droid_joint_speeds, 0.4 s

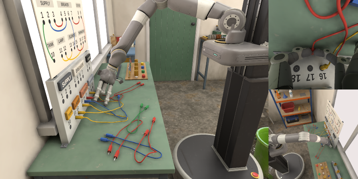R joints 29 65 28 88 -48 7 -78, 787 -50 8, 50 17 -85, -19 98 9, 5, tips 0 -17 158, 30 121 160, 0 11 160, -30 115 165. Torso joints 819. Camera 623 925 479, -5 -91 -41, -100 8 -4

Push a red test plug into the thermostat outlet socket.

[0.01, -0.07, 0.00, 0.08, 0.01, -0.01, 0.01, 1.00, 0.000, 0.004, -0.001, 0.000, -0.005, 0.004, 0.000, -0.004, -0.003, 0.000, -0.013, 0.006, 0.000]
